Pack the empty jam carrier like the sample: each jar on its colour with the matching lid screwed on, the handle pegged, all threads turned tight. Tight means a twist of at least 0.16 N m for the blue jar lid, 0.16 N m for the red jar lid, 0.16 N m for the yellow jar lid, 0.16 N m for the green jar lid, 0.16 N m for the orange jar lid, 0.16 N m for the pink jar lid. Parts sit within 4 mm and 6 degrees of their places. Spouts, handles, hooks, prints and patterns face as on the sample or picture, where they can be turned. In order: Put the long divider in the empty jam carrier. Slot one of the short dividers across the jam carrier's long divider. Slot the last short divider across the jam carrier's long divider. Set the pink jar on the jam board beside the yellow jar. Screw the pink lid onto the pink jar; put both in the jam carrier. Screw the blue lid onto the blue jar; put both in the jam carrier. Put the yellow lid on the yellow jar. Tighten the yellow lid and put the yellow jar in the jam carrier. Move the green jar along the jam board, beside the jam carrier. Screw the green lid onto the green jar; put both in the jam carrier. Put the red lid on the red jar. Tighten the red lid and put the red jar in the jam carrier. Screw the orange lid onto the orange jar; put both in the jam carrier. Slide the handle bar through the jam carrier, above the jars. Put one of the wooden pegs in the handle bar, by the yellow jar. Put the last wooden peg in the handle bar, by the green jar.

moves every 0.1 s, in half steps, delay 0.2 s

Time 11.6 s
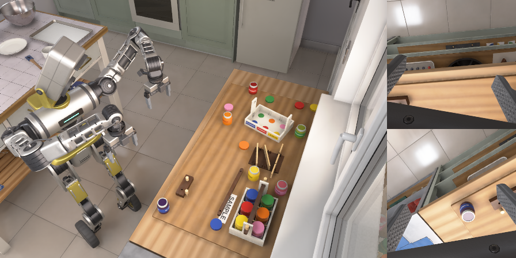C548 R422762456500600500569500573110e360719419 L451767537500600500568500573110e425721604

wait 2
R506500498499500498500
R513502496500498492500
R521502494500496487500
R529500491499496482500
R538498489499494477500
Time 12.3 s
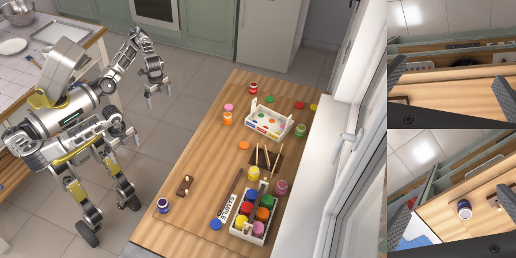C548 R424763455504600500568498574110e360719419 L451767537500600500568500573110e425721604

R545496484498492473500
R551494483497490468500
R557488481495486462500
R563480479494484458500
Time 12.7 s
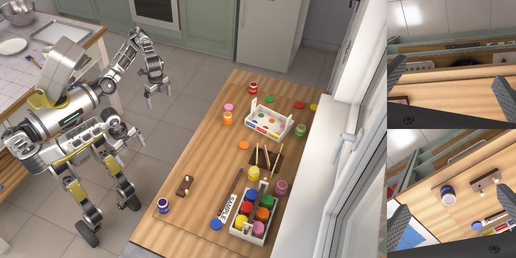C548 R431762453519598499564488576110e359720417 L451767537500600500568500573110e425721604

R567472478492482452500
R568462477489480449500
R567450478484476446500
R561438482481474443500e479508479
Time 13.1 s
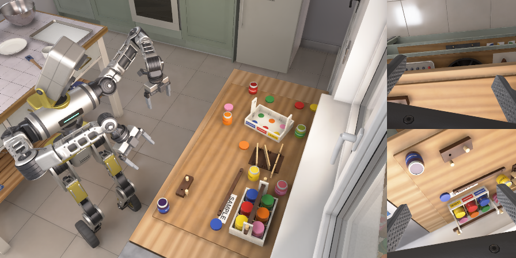C548 R446757448553585499545473585110e356723413 L451767537500600500568500573110e425721604

R554428486477470442500e475508478
R544420493472468440500e477514478
R532414501468466436500e474520474
R517408509464464436500e472518475
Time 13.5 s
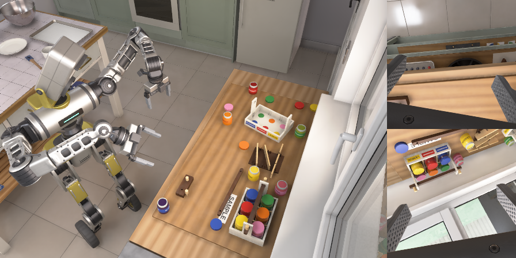C548 R458745444580560502518474595110e352725408 L451767537500600500568500573110e425721604

R499408519460462435500e472518477
R481412529453460435500e470522476
R461418530449462434500e468522476
R443426527447464434500
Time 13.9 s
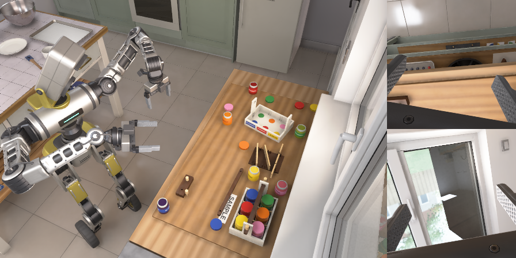C548 R462723447597513519480506598110e346728403 L451767537500600500568500573110e425721604

R426438518441466436500
R411454504436470438500
R401476490432474441500e434522474
R398502480428478448500e430524477
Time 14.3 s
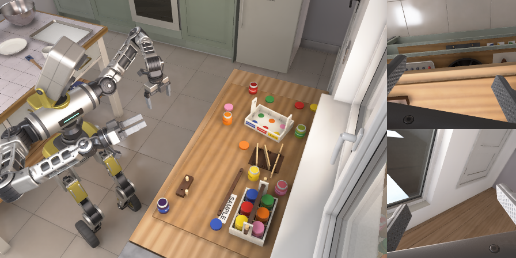C548 R448708452587481546472559576110e337733398 L451767537500600500568500573110e425721604

R400534473423482458500e423520481
R402558471421484467500e421518486
R406582463420484476500e424520491
R410600452418484485500e422516496
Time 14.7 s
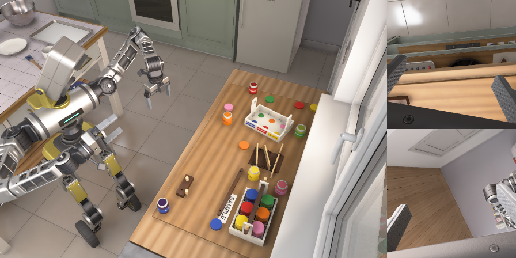C548 R428709448572483567490593535110e321737393 L451767537500600500568500573110e425721604

R413614438419488495500e425512501
R411620426422490504500e426514505
R408620415427492514500e434514509
R405614405431494521500e437510513
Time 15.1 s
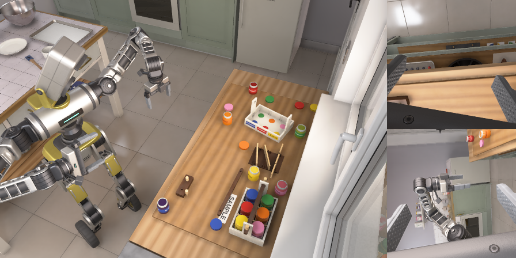C548 R408730438564519574502596474110e304741392 L451767537500600500568500573110e425721604

R401606400435496528500e438510514
R396594397441500532500e444506517
R392582399448502534500e445508519
R390568404454504535500e451510519
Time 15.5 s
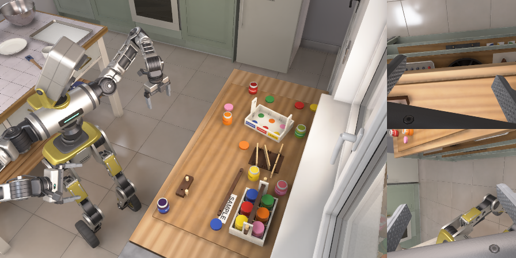C548 R384758415552568552490565425110e289744394 L451767537500600500568500573110e425721604

R388556412461506537500
R392544424465508538500
R397530435471508536500
R404520445476508532500
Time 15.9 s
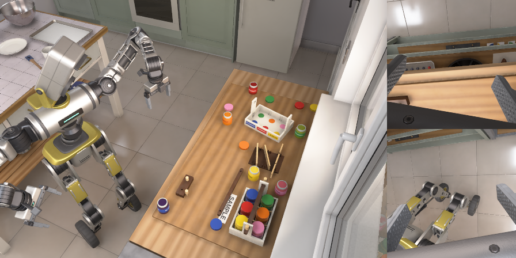C548 R360772395532592524474533409110e277746399 L451767537500600500568500573110e425721604

R415514454481508529500
R427510465484508524500
R440506474489506520500
R455502482492506515500
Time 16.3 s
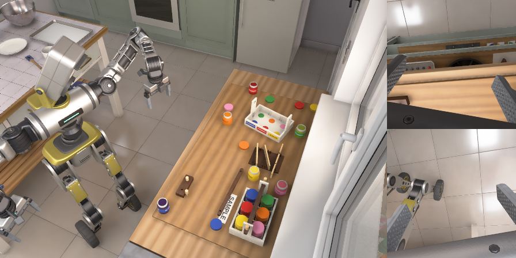C548 R339777384511599506464510407110e270746403 L451767537500600500568500573110e425721604

R469500488495504510500
R484500494496502507500
R495500497
hold
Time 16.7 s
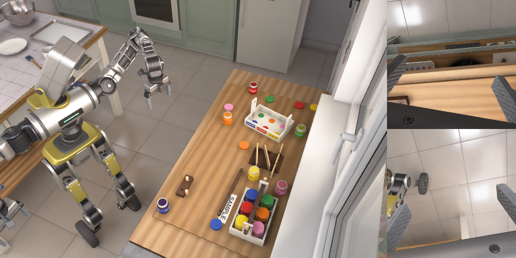C548 R330777380501600500460501408110e267747405 L451767537500600500568500573110e425721604

hold
hold
L504502499499502498500
L511506495497504497500
L521510487491508492500
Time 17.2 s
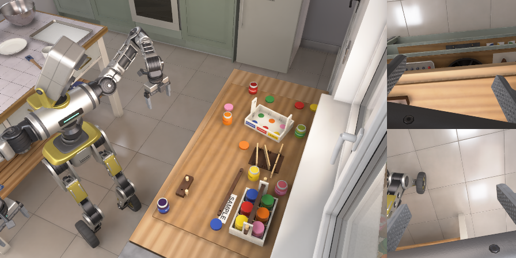C548 R330777380500600500460500408110e267747405 L451767537500600500568500573110e425721604

R500500500 L532516480488512487500
L541520475487518483500
L551522468485522479500
L557524460484526474500
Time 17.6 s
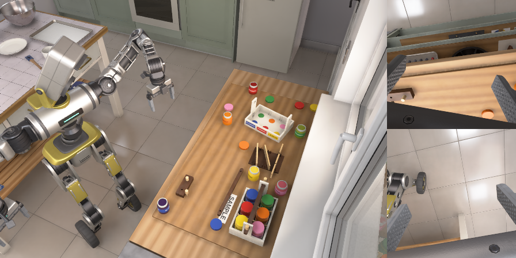C548 R330777380500600500460500408110e267747405 L456770534507599493574499567110e426724605

L563524452482532468500e516534499
L566520443480538462500e520542498
L565516432481544456500e523546493
L562510421483550449500e526544488
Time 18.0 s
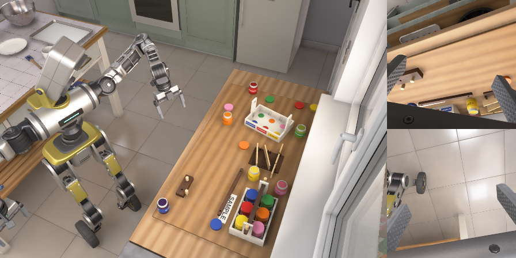C548 R330777380500600500460500408110e267747405 L469775525524594477586490550110e430730605

L552504409485556444500e529546485
L541494398486560439500e532546480
L526486390486564433500e534544475
L505478384488566426500e531544472
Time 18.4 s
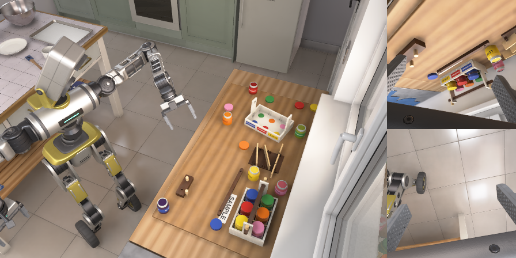C548 R330777380500600500460500408110e267747405 L482777507544576452590460517110e436741602

L484470384491568421500e534542467
L464470388494570416500e531536466
L445468391495570412500e529530464
L422470398494568410500e528528460
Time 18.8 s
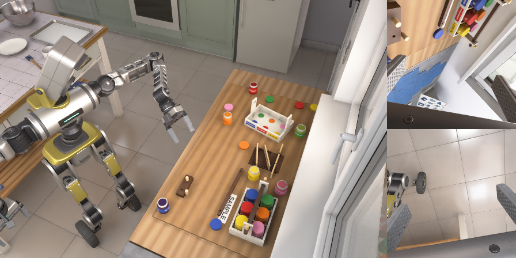C548 R330777380500600500460500408110e267747405 L482772482546545424554417484110e443751596

L401476406494568410500e528520460
L384482420492566411500e525520459
L372490436488566412500e523516458
L364504451487564414500e522512460
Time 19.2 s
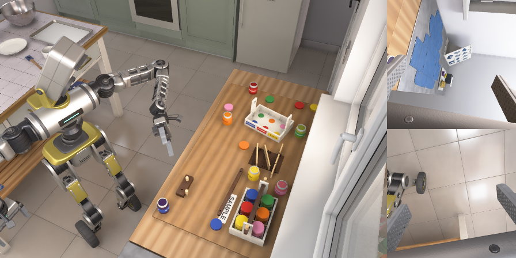C548 R330777380500600500460500408110e267747405 L466767462526520405488404477110e449757587

L365512467486562419500
L368522483484560425500
L378528497484556434500
L389534506484550440500
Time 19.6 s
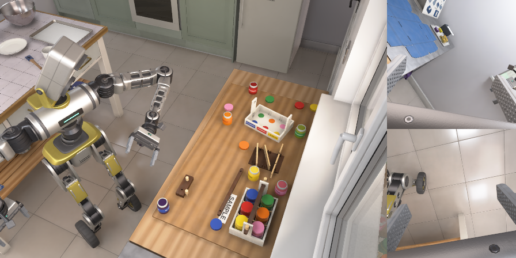C548 R330777380500600500460500408110e267747405 L434768451480506402422438512110e454759577

L404536514484546446500
L420536518486542454500
L439532518489534464500
L453526518491528471500
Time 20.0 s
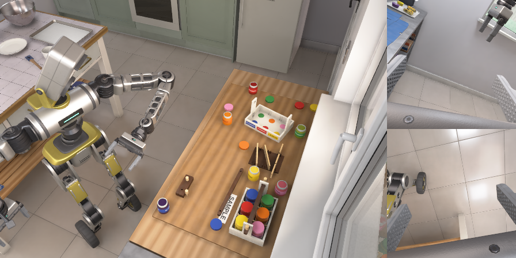C548 R330777380500600500460500408110e267747405 L410775453449510415415479549110e457761569

L467520514494520479500
L479514508497512489500
L491506505499506496500
hold
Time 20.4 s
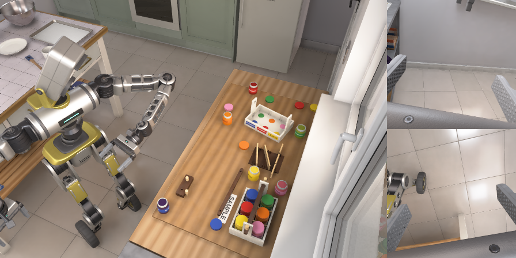C548 R330777380500600500460500408110e267747405 L401781456436517425424499565110e458761565

hold
hold
B500500502
B500500508
B500500516
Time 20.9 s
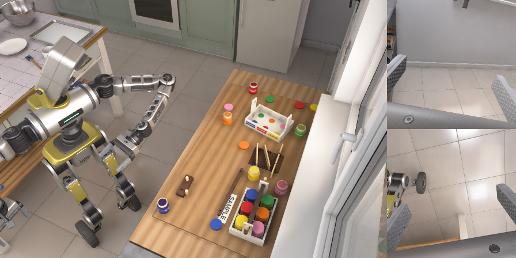C548 R330777380500600500460500408110e267747405 L400781456435517426425500566110e458761565

B500500524
B500500531
R502500499 B500500538
B500500545
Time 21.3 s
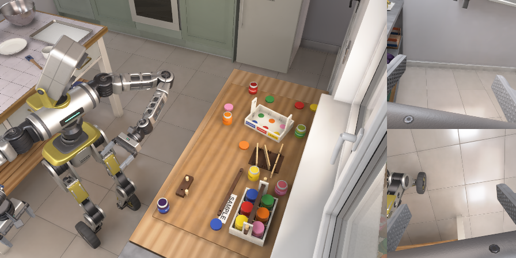C548 R338777379500600500465500406110e272747402 L403781460440517422421500561110e456761570

B500500551
R501500502 L502500501 B500500556
B500500562
B500500567
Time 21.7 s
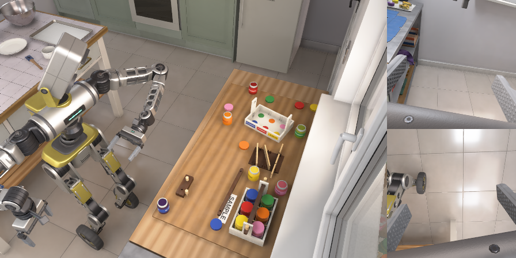C548 R357777380500600500479500402110e288747394 L411781470451517414413500549110e447761585

R502500499 B500500571
B500500574
B500500577
B500500580
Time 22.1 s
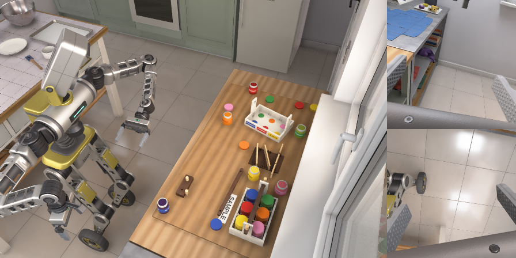C548 R381777386500600500497500400110e313747386 L418781483468517407406500533110e431761606

B500500582
B500500582
B500500582
B500500582
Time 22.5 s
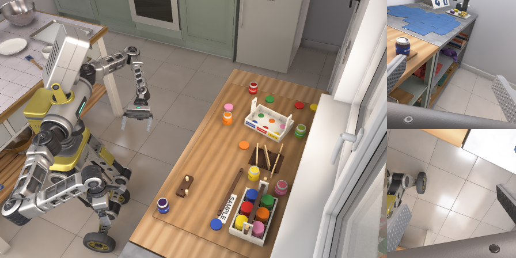C548 R415777402500600500525500403110e346747383 L423781506494517402400500506110e406761625

B500500581
B500500579
B500500576
B500500573
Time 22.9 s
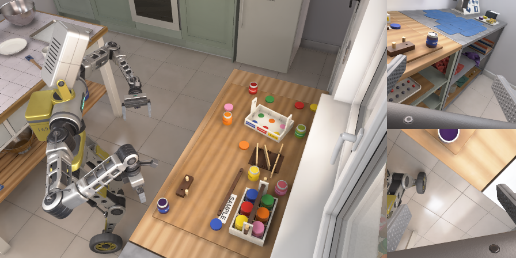C548 R441777424500600500548500412110e378747389 L423781527519517403402500481110e376761638

B500500569
B500500565
B500500560
B500500554
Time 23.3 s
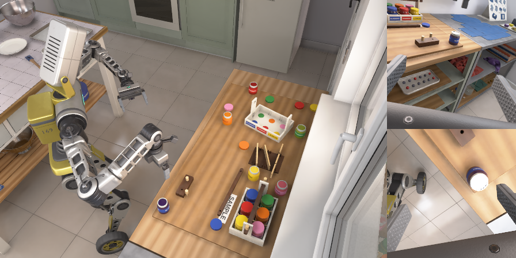C548 R458777449500600500566500425110e405747401 L418781545540517410408500460110e347761643

B500500548
L499500498 B500500541
R499500498 B500500535
B500500528
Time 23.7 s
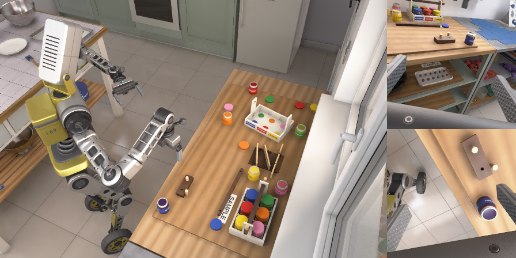C548 R466777467500600500576500435110e424747414 L413781556552517416415500447110e326761642

B500500520
B500500512
R499500498 L502500499 B500500506
B504500501
